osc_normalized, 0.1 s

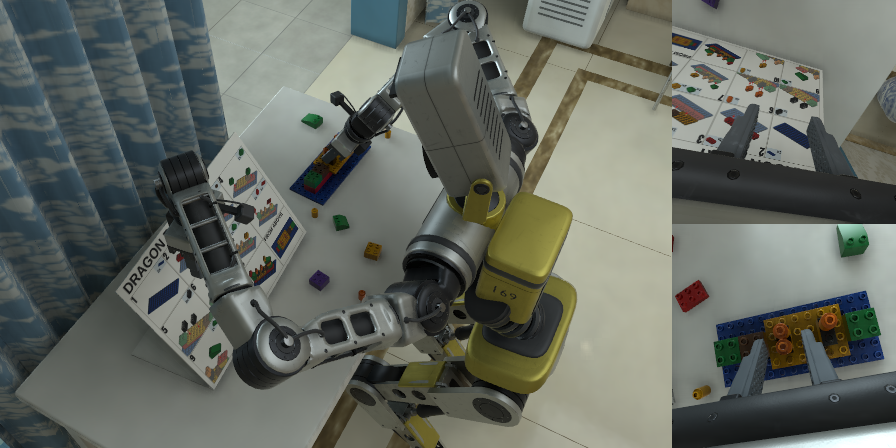R 437 -190 71, 53 -3 -85, -6 -100 0, 38. L 400 320 301, -1 0 -100, -13 99 0, 53. Base. Camera -128 811 1274, 30 -54 -79, -88 -48 0

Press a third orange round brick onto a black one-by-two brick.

[0.000, 0.000, 0.000, 0.000, 0.000, 0.000, 0.32, 0.000, 0.000, 0.000, 0.000, 0.000, 0.000, 0.04, 0.000, 0.000, 0.000]
